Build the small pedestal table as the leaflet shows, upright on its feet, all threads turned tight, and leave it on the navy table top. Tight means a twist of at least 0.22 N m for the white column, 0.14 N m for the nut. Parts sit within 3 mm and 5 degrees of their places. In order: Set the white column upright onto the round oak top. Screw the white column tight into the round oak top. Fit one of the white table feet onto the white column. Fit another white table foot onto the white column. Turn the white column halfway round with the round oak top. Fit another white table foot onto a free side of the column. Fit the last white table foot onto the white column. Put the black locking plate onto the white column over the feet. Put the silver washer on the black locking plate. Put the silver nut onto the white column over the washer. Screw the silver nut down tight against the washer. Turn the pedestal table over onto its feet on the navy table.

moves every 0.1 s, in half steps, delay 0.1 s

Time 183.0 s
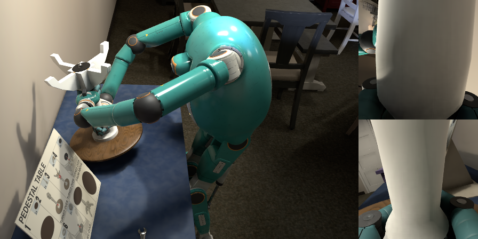C535 R437731561510500400404528491000t500494644i512501646m488501646e461676657 L423687579490498599405529491000t500504643i512500644m488495644e487655489

R570450505506500445500 L485470497498500447500e485460510
R570454505507500443500i500484491 L487484496498500443500e486468512
R570454505506500441500 L490496494498500440500e484476513
R569456503505500439500t500517490 L492506493498502440500e485482514
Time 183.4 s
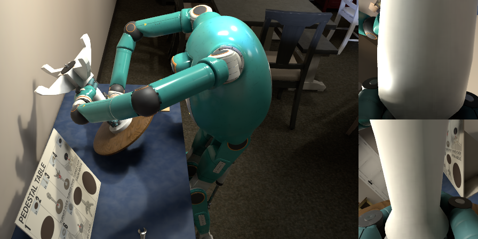C535 R450719562509500400424564493000t500497643i512499645m488500645e458664668 L421684579490498599424565494000t500504643i512500644m488496643e486649491

R566456502506500438500 L494516492498502440500e483488515
R558450499506500438500 L495518491498502440500e485490514
R555448499506500438500 L499522489498502440500e487492514
R548444498505502439500 L503524489498502440500e487494514
